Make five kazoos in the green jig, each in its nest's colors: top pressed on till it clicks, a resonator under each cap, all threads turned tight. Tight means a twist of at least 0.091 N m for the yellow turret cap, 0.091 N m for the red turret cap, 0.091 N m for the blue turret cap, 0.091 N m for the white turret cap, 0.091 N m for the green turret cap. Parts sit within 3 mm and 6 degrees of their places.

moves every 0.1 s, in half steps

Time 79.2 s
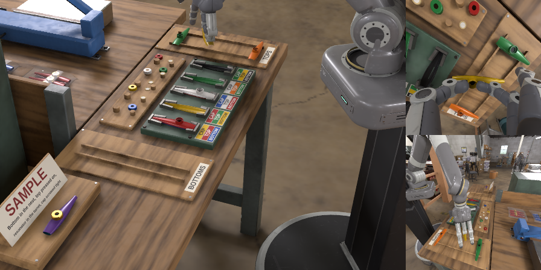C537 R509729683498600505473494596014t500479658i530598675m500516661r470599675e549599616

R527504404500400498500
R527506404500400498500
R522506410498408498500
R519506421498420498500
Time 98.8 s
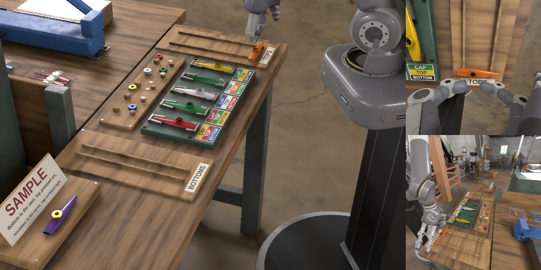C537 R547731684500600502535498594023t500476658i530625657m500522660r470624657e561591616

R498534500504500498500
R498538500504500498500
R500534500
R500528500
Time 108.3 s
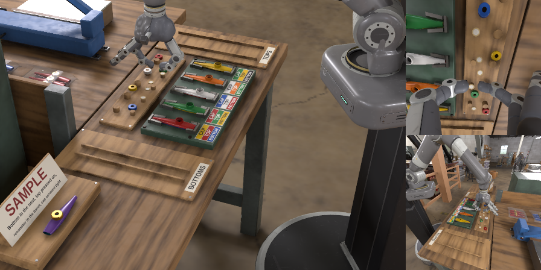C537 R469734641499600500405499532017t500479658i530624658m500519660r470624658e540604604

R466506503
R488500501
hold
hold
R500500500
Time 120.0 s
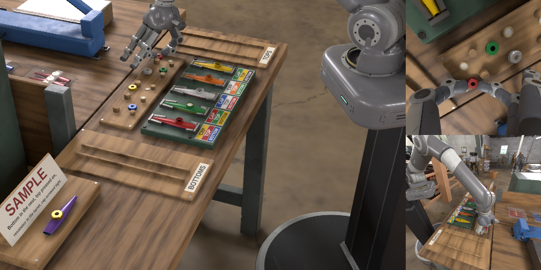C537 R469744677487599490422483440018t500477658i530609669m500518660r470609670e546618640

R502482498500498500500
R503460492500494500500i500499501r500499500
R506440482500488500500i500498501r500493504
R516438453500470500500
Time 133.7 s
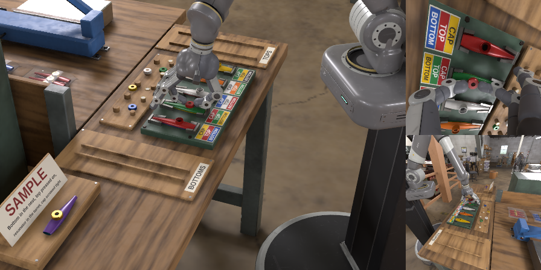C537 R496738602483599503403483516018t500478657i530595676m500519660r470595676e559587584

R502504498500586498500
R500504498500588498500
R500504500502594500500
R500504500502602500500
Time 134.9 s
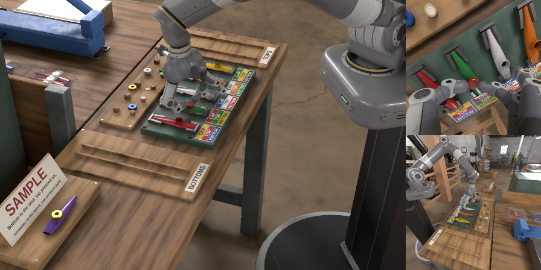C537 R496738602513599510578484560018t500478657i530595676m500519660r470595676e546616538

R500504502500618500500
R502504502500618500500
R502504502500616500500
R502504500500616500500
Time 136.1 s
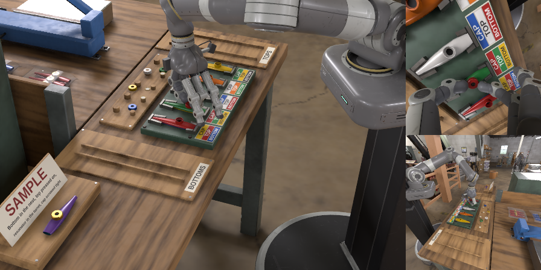C537 R496739602510599486557483420018t500477658i530595676m500519660r470595676e538633534

hold
hold
R500502500t500506498m500489495
R500500500t500502499m500496498
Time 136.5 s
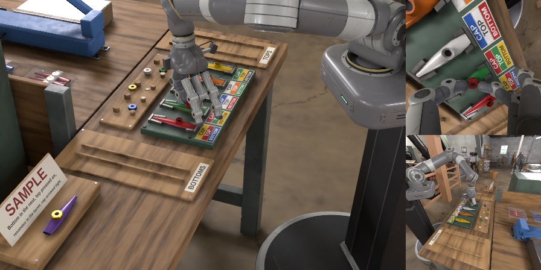C537 R496738602509599486553483417018t500477658i530595676m500519660r470595676e538633534

Rt500499500m500501500
Rt500498500m500502500
Rt500496500m500504500
Rt500496500m500504500
Rt500498500i500509496m500504500r500509496
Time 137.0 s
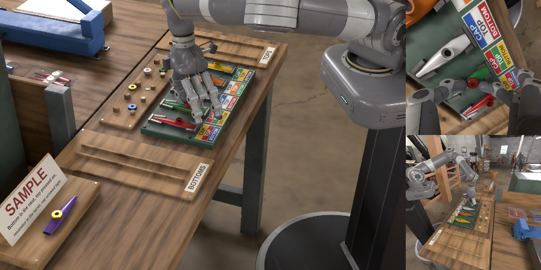C537 R496739602509599486553483417023t500475658i530595676m500521660r470595676e538633534

Ri500517491r500517491
R500498500i500517490m500501500r500519489
R500492500i500516489r500515490
R500484502t500505501i500516488m500496500r500515488
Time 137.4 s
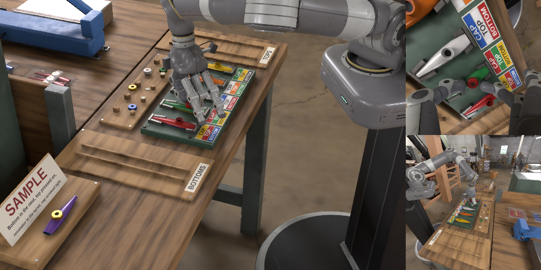C537 R496738602509599486553483417027t500474658i530613666m500524660r470614666e538633534

R496470504500492500500t500504499i500511492m500495498r500510492
R487458505502478502500t500511495i500501500m500483491r500501499
R473464510504448502500t500502499i500501499m500496498r500502498
R458478516504418502500t500509496i500498501m500486494r500498502
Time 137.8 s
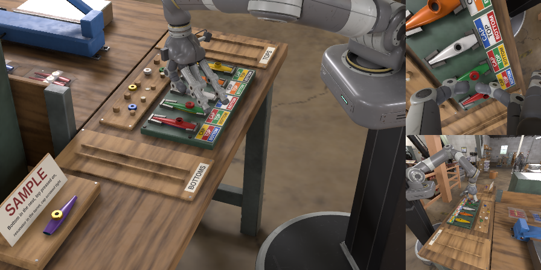C537 R493730603510599490570485430008t500481655i530622660m500513655r470621660e540627536

R446492521504400504500t500498503i500503497m500506505r500504497
R442498523503390508500
R442500523501386508500m500509505
R441500525499386508500
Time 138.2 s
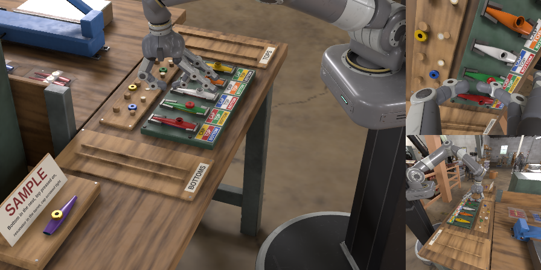C537 R480729608510599500599490504014t500480658i530624657m500517660r470623658e538621545

R441504527497386508500t500499500
R443506525497388510500
R448506523495396508500
R454506520495410506500
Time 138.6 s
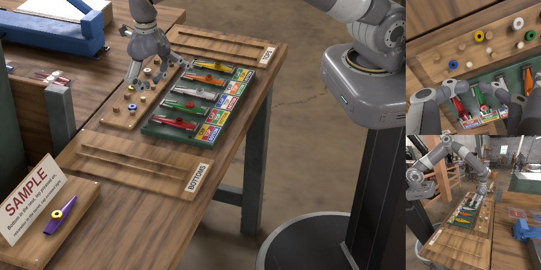C537 R469730613504600503569495572016t500479658i530624657m500519660r470623658e535615559

R468504515496438504500
R485502507498468502500
R496502502500488502500
hold
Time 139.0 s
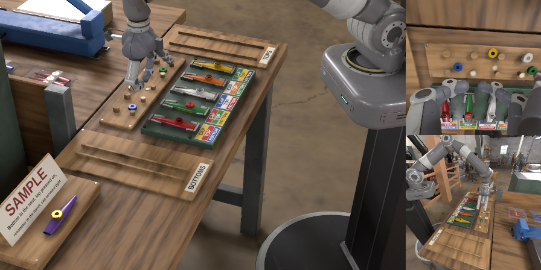C537 R463731616501600502534498594016t500479658i530624657m500519660r470623658e533614565

hold
hold
hold
R500510500
R500524502
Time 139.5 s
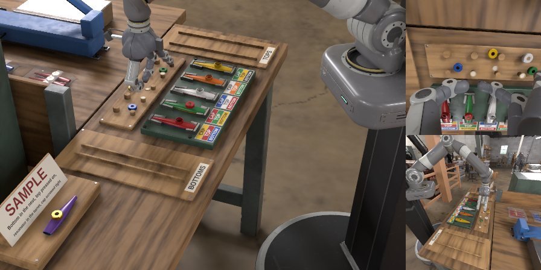C537 R463732616501600502534498594016t500479658i530624657m500519660r470623658e533614565

R498534504
R498538502
R498536500
R500528500
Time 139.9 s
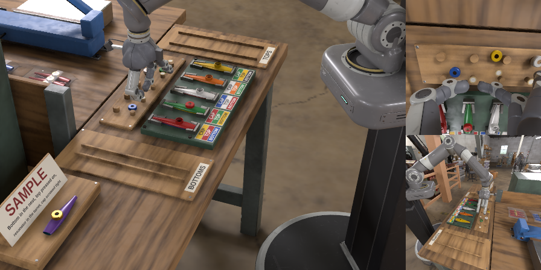C537 R463740616501600502534498594016t500479658i530624657m500519660r470623658e530619566

R500516500
R500508500
hold
hold
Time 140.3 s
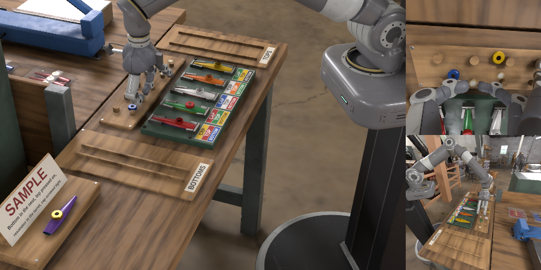C537 R462742616501600502534498594016t500479658i530624657m500519660r470623658e529620566

Rt500505500m500496500
Rm500495500
Rt500505500m500495500
Rt500504500m500495500
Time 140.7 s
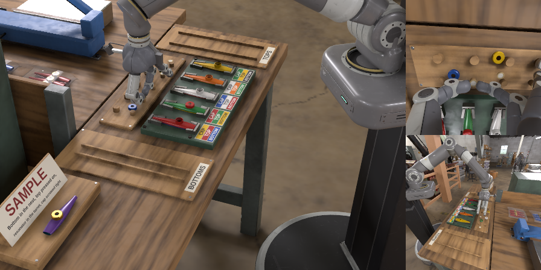C537 R462742616501600502534498594010t500483658i530624657m500516661r470623658e529620566

Rt500499500i500499501m500499499r500501499
Rt500499499i500498502r500499500
Ri500497503
Rt500501499m500498499
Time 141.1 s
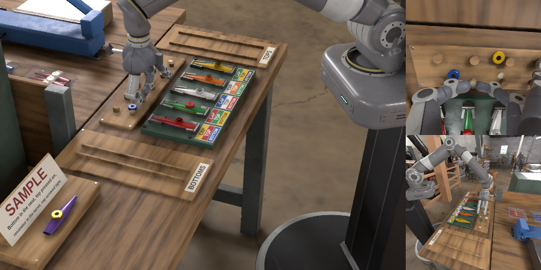C537 R462742616501600502534498594010t500482658i530623659m500515660r470618662e529620566

Ri500498502r500503497
Ri500500499
R500492500i500500499r500505496
R502482500500498500500e507494495
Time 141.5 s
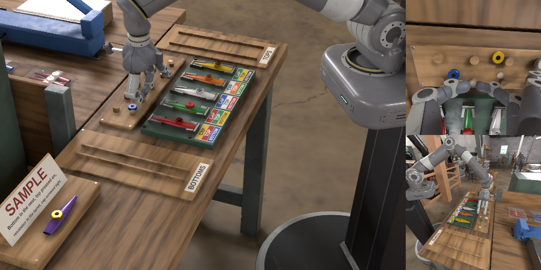C537 R462741616501600502534498594010t500482658i530618663m500515660r470619662e530620566

R510462505500490500500
R521446510500478500500
R548446523498450500500
R573462535498422500500
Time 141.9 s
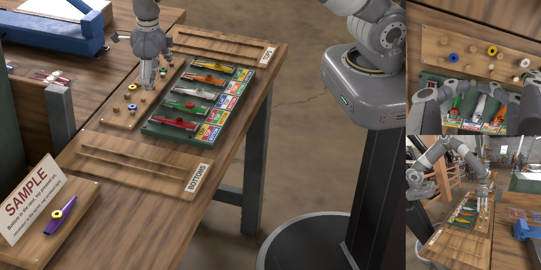C537 R470731620500600502506498600010t500482658i530617664m500515660r470622659e536610569

R586480542500408500500
R590494543500402498500
R590500543500402498500
R590502545500402498500
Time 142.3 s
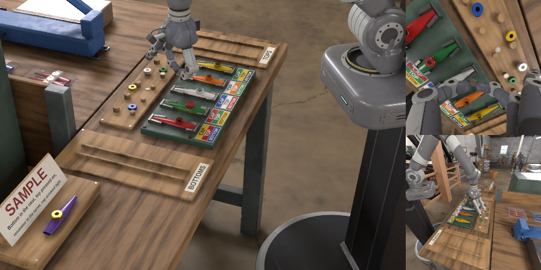C537 R488730628498600501443498582010t500482658i530616664m500515660r470622659e548595582

R590504543500402498500
R587504540500406500500
R571504533500422500500
R546502522500452498500
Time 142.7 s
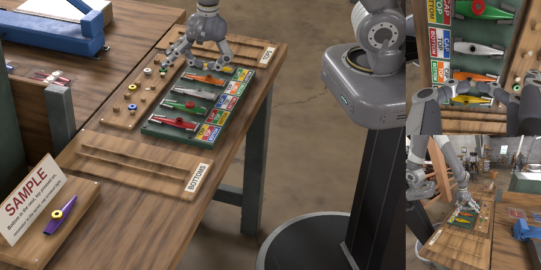C537 R508730638497600500403497522010t500482658i530616664m500515660r470622659e559587596

R521502510500476498500
hold
hold
hold
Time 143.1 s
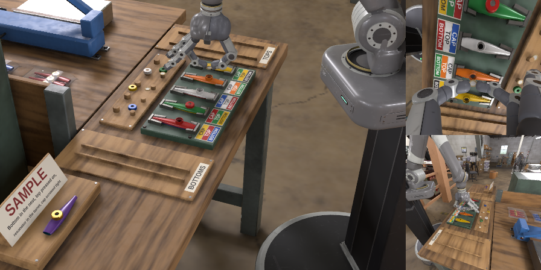C537 R509731638498600500401498516010t500482658i530616664m500515660r470622659e561587598

hold
hold
R500510502
R502520502
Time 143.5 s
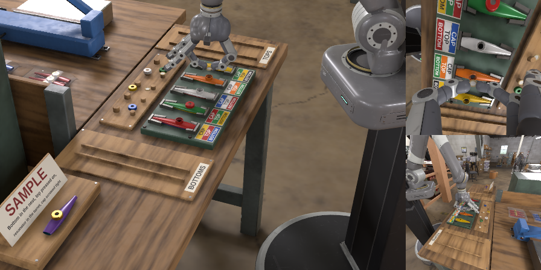C537 R509732639498600500401498516010t500482658i530616664m500515660r470622659e560587598

R500528500
R500526500
R500518500
R500510500i500505496m500499500
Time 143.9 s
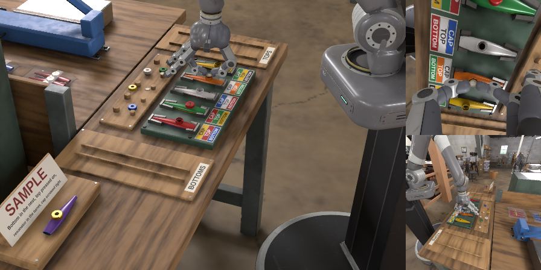C537 R509737638498600500401498516010t500482658i530616664m500515660r470622659e556589599

Rt500501500i500502499
Rt500499500i500499500m500501500
Rt500497500i500498501m500502500
Ri500498502
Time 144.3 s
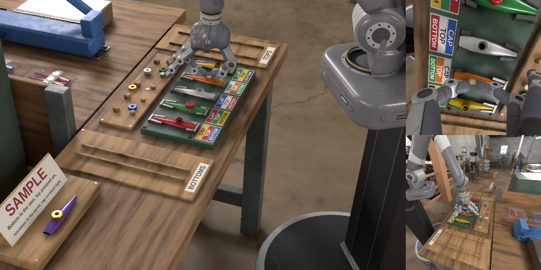C537 R509737639498600500401498516012t500481658i530616664m500516660r470622659e556590599

Rt500498500i500502499m500502500r500501499
Ri500506495r500502498
Ri500506494
Ri500505495r500503497
hold
Ri500505496r500504496
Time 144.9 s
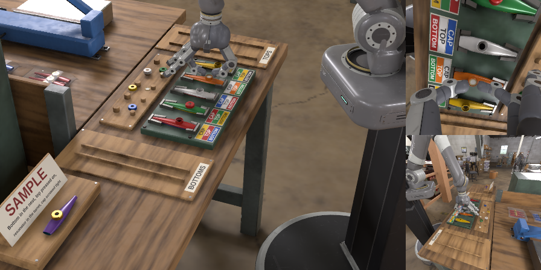C537 R509737639498600500401498516015t500480658i530619662m500518660r470622660e556590599

hold
Ri500505496
Ri500504496r500503497
R502494500i500502498
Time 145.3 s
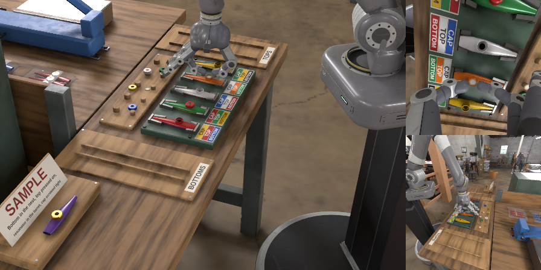C537 R509737639498600500401498516015t500479658i530623658m500518660r470621660e556590599

R500486500t500496500m500504500
R494472501500492500500t500495500m500506500
R483462506500480500500r500503497
R463470513500456502500
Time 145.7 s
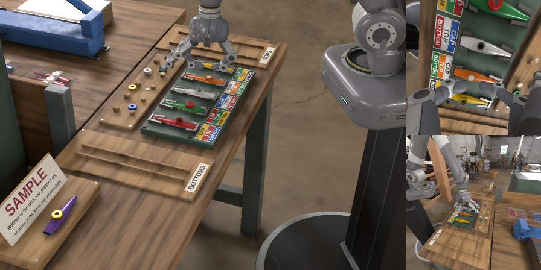C537 R508733639498600500401498512022t500476658i530624657m500522660r470621661e559588599

R442482519499432506500
R428492523499416508500r500503497
R421498527497408508500e471528550
R417502528495404506500r500503497
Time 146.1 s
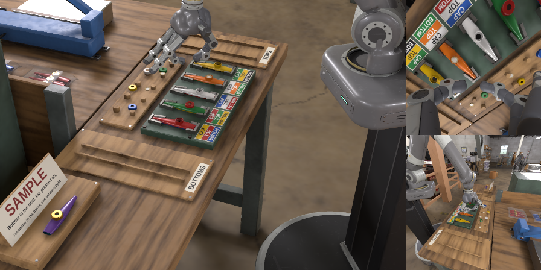C537 R492729644494600496414493450026t500475658i530624657m500524661r470619662e556591608

R415504528495404506500r500503497
R417504528493406505500r500503497
R419506527491406505500r500503497
R423508525491412505500
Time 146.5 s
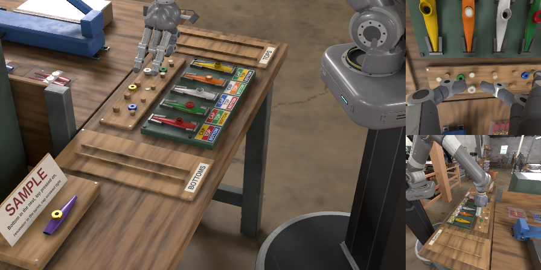C537 R474730650497599487471487405026t500474658i530624657m500524661r470616664e547604622

R432508522494422503500r500505496
R455506514496448502500r500506495
R477504508498474502500
R492500503500490502500r500505496
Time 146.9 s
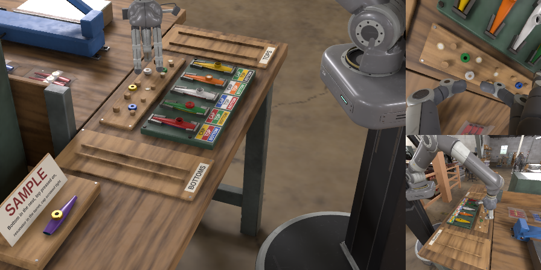C537 R463732653503599483512483402026t500474658i530624657m500524661r470618663e540616629

Rr500505496
Rr500505496
Rr500503497
hold
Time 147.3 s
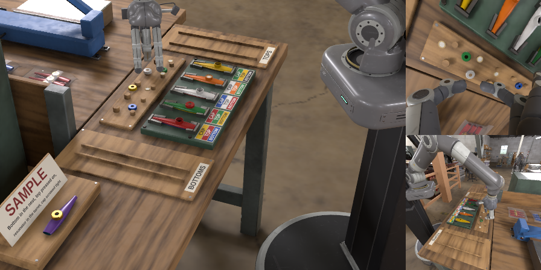C537 R463731653502599483513483402026t500474658i530624657m500524661r470623658e540616629

hold
R500510500
R500524500
R500534500
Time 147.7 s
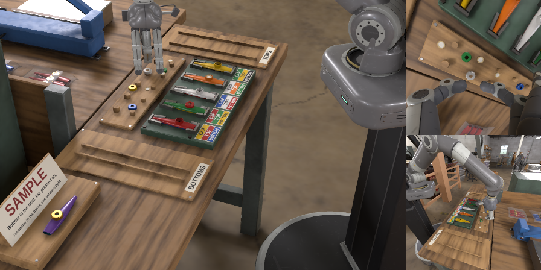C537 R463734653502599483513483402026t500474658i530624657m500524661r470624657e540617630

R500538500
R500534498
R500528500
R500518500
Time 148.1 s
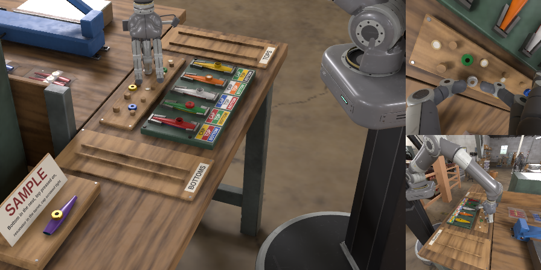C537 R463742653502599483513483402026t500474658i530624657m500524661r470624657e538621631

R500508500
hold
hold
hold
Rt500505500m500494499
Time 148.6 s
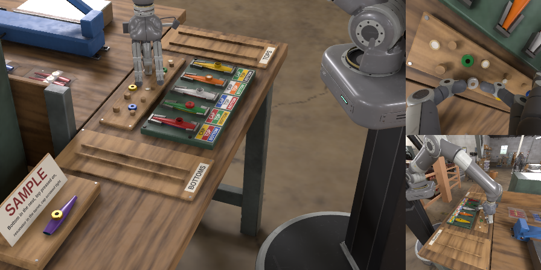C537 R463743653502599483513483402026t500474658i530624657m500523661r470624657e538621631

hold
Rm500495500
Rt500503500m500495500
Rt500499500m500498499r500499501
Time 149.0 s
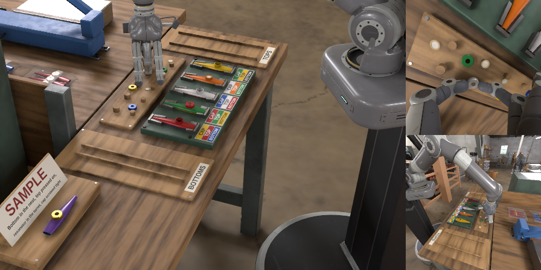C537 R463742653502599483513483402018t500478658i530624657m500519661r470624657e538621631

Rt500501498i500495505m500495497r500494505
Rt500502498i500493506m500494497r500493506
Rt500504498i500493506m500494497r500492506
Ri500492506r500492506
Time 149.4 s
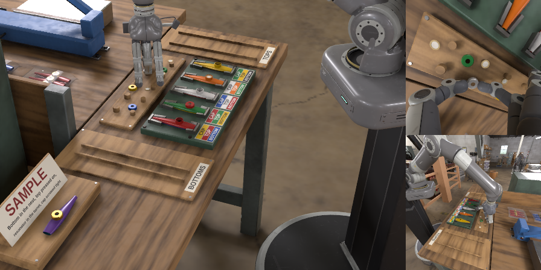C537 R463742653502599483513483402018t500477658i530618663m500518660r470616664e538621631

Ri500492506r500492506
Ri500492506r500492505
R500496500i500492505r500492505
R500490500i500493504r500492505
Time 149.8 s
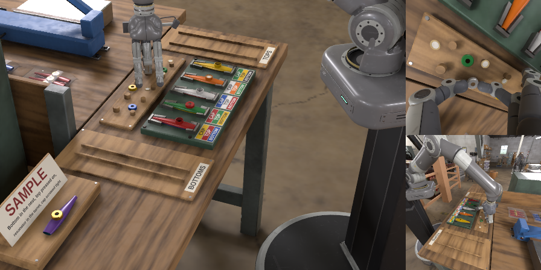C537 R463742653502599483513483402018t500477658i530607670m500518660r470607670e538621631

R502472498500498500500i500495503r500492505
R508450497i500494503r500492505
R529442491500494500500
R558450481500486500500
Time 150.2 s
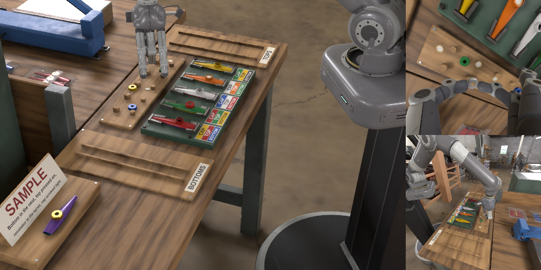C537 R468732652503599484517484403018t500477658i530601674m500518660r470598675e542614629

R583466474500482500500i500495502r500499500
R599484467500480500500
R606496466500478498500i500495502e554442477
R606500466498478498500r500498501
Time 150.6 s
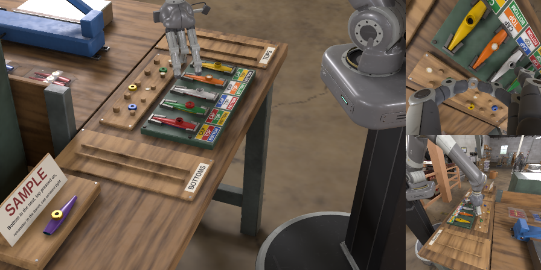C537 R487729646504599485530485406018t500477658i530596675m500518660r470598675e555599625

R602500465498478498500
R595500469500480498500
R572500477500484498500
R541500486498490498500
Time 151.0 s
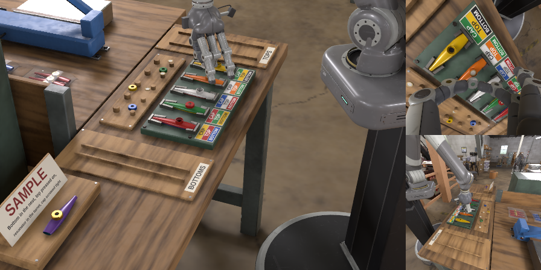C537 R507729639506599486544485412018t500477658i530595676m500518660r470596676e566590621

R519500494
hold
hold
hold
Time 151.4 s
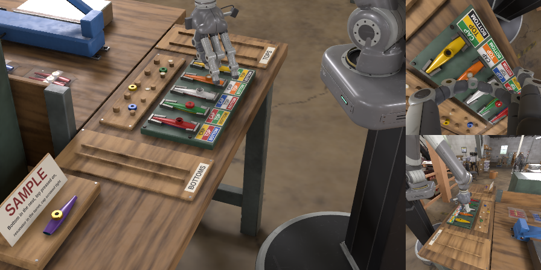C537 R509729638507599485546484412018t500477658i530595676m500518660r470596676e567589621

hold
hold
R500510500m500493497
R500520500t500505498m500491496
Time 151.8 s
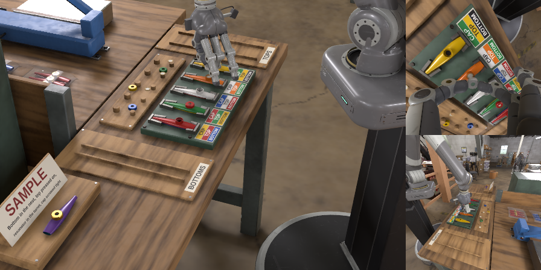C537 R509730638508599485545483412018t500477658i530595676m500518660r470596676e566589621

R500528502
R500532502t500506497
R500530500m500491496r500499500
R500522500
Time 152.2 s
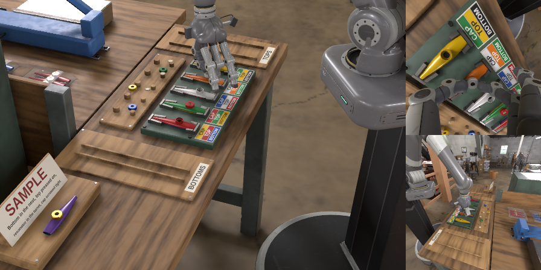C537 R509736638508599485545483412017t500477658i530595676m500518660r470595676e563593624

R500514500
hold
R500508500
R500510500
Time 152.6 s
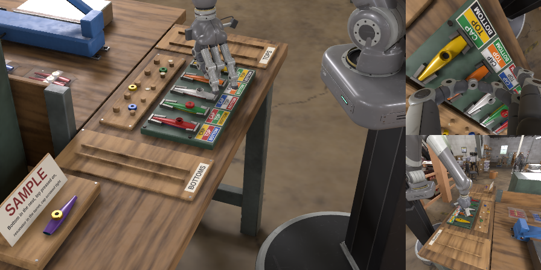C537 R509737638507599485545483412018t500478658i530595676m500519660r470594676e562593625

R500510500500512500500
R498508500500532500500
R500508500500566500500
R500508500500598498500
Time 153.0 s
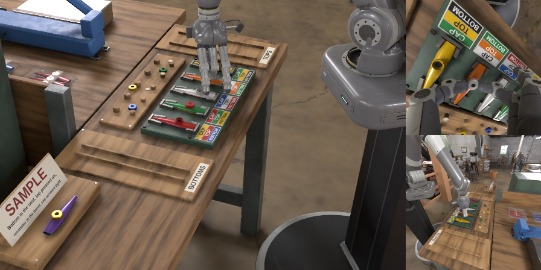C537 R510738638501599483511483402018t500478657i530595676m500519659r470594676e563592624

R500508500500614498500
R498508500500618500500
R498506500500616500500
R498506502500616498500e490488453
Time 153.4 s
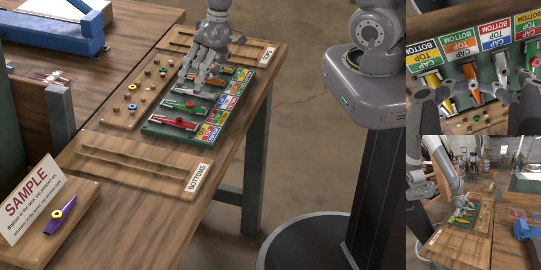C537 R509738638489599487439483423018t500478657i530595676m500519659r470594676e565589618

R498508502500612498500
R500506502500608500500
R500506502500604500500
R500508502500600498500
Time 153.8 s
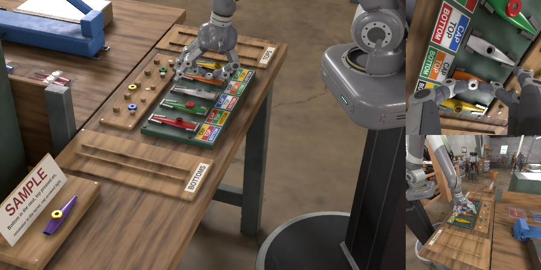C537 R509738638483599499402483493018t500478657i530595676m500519659r470594676e563587606

R500508502500596498500
R502506502500592500500
R502508502500592500500
R502508502500592498500e456528414
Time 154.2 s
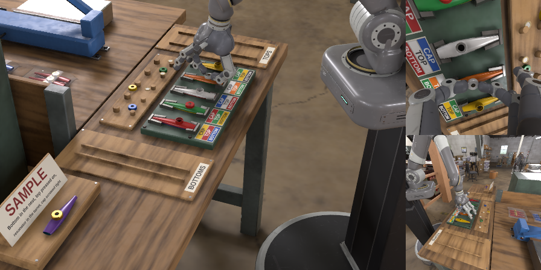C537 R509738638486599510422483560018t500478657i530595676m500519659r470594676e557588591

R502508500500592498500e452538407
R502508500500596498500
R504508500500600500500
R502508500500606500500
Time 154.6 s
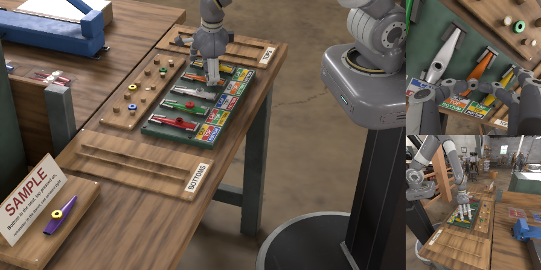C537 R509738639496599516482483597018t500478657i530595676m500519659r470594676e548597571

R502508500500612498500
R502508500500614498500
R502508500500616500500
R502506500500616500500
